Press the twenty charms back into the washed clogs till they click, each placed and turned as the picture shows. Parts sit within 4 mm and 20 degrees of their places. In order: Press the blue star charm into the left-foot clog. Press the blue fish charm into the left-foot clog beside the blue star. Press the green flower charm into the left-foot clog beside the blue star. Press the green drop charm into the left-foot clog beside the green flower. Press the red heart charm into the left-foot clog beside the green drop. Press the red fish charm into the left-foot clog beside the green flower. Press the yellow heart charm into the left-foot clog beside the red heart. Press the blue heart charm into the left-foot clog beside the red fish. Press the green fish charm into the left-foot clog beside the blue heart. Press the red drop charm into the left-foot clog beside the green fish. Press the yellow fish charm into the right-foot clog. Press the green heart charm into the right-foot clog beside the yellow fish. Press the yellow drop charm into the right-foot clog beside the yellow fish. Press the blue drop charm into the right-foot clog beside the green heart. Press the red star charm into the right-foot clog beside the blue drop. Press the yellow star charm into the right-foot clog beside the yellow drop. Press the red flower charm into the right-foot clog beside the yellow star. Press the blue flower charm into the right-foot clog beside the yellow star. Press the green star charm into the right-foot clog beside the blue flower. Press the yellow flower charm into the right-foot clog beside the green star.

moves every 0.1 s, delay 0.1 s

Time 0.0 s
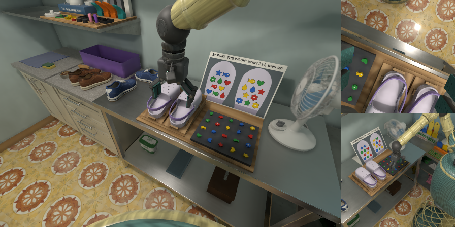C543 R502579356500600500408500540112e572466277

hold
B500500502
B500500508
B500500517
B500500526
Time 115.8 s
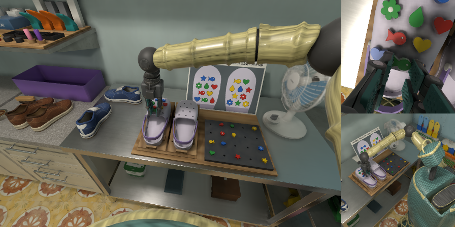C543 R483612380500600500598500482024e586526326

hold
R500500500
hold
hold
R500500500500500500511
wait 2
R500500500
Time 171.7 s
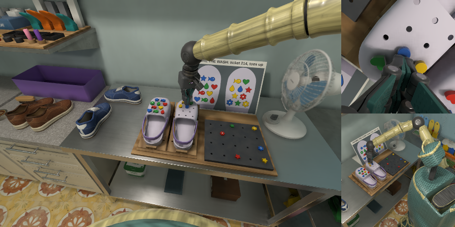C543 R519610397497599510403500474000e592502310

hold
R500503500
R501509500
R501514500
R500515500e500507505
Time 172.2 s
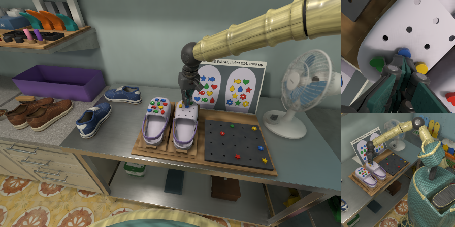C543 R519611397497599510403500474000e592502310

R500509501e501505503
R500496501e501498497
R500489501e501494495
R500489500e501495496
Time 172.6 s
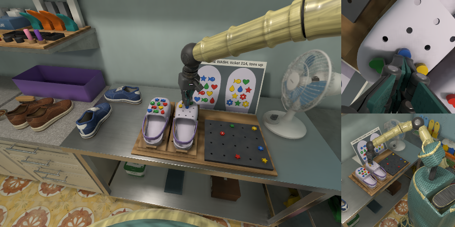C543 R519610397497599510403500474000e593502309

Re501498499
hold
hold
hold
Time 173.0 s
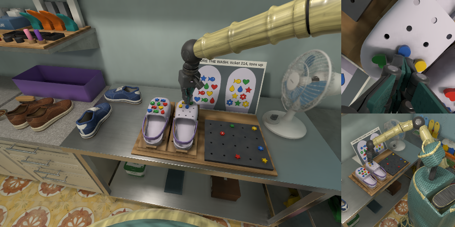C543 R519608397497599510403500474000e593502309

hold
R500500499
R500500499
hold
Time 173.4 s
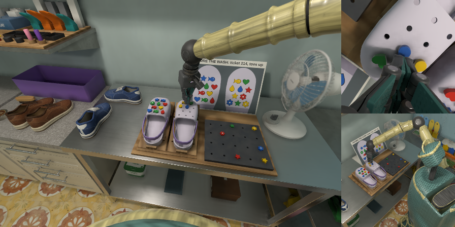C543 R519609397497599510403500474000e593502309

hold
R514498486494502498535
R528496473489504497500e517496489
R535497465492505498500e527492481
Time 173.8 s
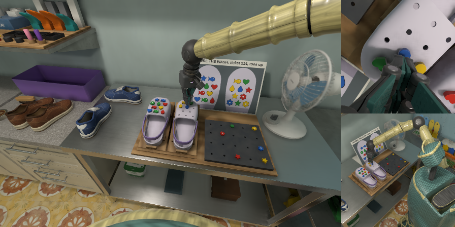C543 R522608394498600507403500476000e594501308

R538500462497505499500e531488473
R539503461499505500500e533486469
R539506461499505500500e532488469
R539510462500505500500e531491469
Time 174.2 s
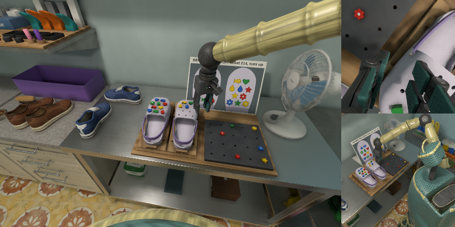C543 R537608379500600500401500483035e607496298

R538514462499505500500e529494471
R537516463499506500500e527496473
R537519464500506499500e526498474
R535523465499505499500
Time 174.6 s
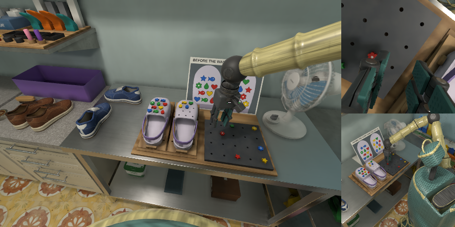C543 R554614362500600500400500491035e620493284

R533526467499505500500
R528528472500505500500e517504486
R522528477500504500500e513506492
R514525485499503499500e506506500
